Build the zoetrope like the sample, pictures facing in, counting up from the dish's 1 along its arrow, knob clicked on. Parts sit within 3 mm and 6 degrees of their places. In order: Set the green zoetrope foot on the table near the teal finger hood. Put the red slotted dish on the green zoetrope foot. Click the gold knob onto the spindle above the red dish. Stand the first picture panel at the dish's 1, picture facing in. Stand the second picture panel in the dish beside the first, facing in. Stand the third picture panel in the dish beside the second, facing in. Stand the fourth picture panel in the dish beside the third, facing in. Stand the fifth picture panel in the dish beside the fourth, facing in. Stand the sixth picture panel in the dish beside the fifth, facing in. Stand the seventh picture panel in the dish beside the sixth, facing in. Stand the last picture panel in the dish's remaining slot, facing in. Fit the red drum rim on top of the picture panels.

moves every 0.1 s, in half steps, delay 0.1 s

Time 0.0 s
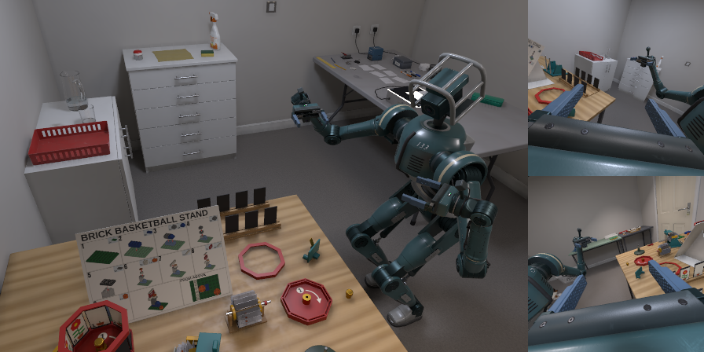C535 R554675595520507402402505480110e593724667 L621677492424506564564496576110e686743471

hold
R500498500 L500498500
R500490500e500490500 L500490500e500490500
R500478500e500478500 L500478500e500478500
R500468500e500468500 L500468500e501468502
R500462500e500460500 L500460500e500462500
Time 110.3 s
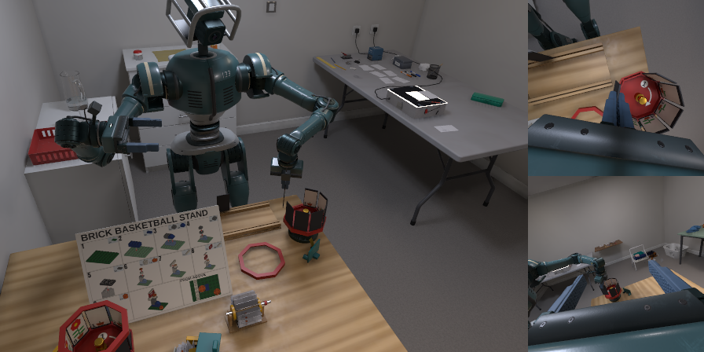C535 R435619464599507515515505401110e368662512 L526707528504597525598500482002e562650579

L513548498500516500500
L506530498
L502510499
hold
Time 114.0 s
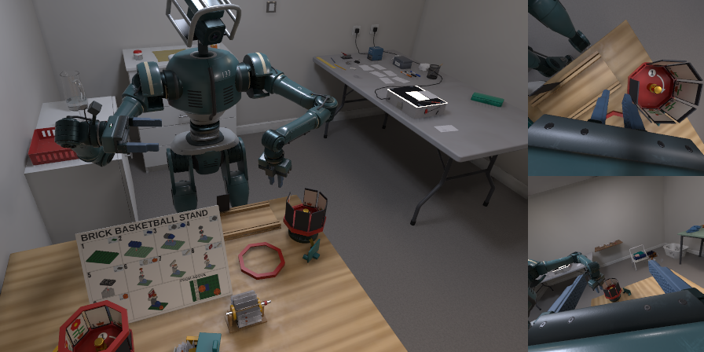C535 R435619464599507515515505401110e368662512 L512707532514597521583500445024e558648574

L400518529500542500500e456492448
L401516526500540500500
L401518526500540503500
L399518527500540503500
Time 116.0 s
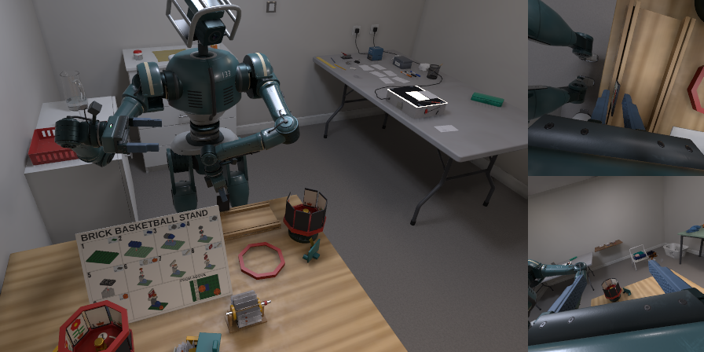C535 R435619464599507515515505401110e368662512 L466735543523597508533500406024e524659553

hold
L500500500500500500476
hold
hold
hold
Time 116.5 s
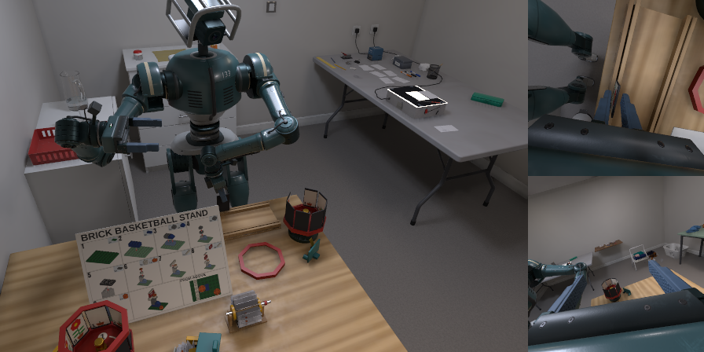C535 R435619464599507515515505401110e368662512 L466735543523597508533500406013e524659553

hold
hold
hold
hold
L500472500
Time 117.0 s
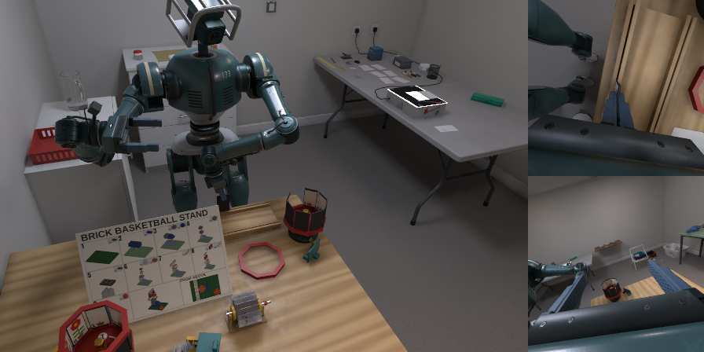C535 R435619464599507515515505401110e368662512 L466735543523597508533500406002e524659553

L503442500500496500500
L514420500500484500500
L527418500500468500500
L539434500500452500500
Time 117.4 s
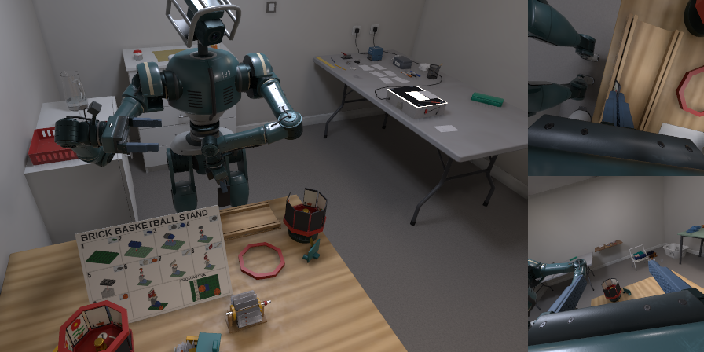C535 R435619464599507515515505401110e368662512 L469720543521597510544500410002e529652553

L546456499502442499500
L548474498502438499500
L546486499502438499500
L546494499500438500500
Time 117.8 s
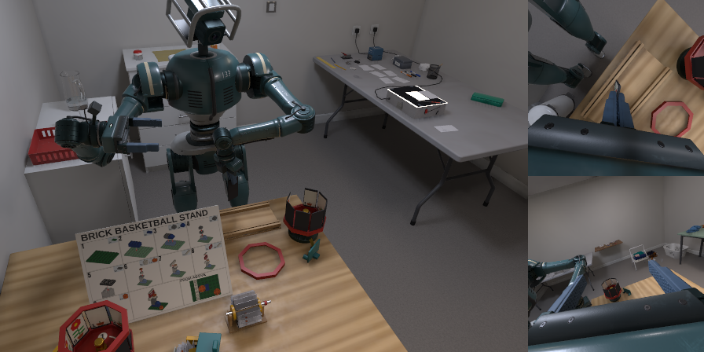C535 R435619464599507515515505401110e368662512 L479714543515597519579500438002e541649558

L546500499500438500500
L546500499500438500500
L545500498502440499500
L545500498502440499500
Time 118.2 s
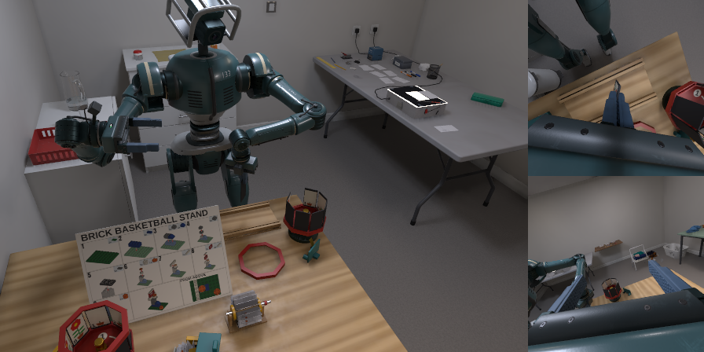C535 R435619464599507515515505401110e368662512 L487713543506597523597500474002e549650564

L547502497500438500500
L547500497500438500500
L545500495500440500500
L544500496500440500500
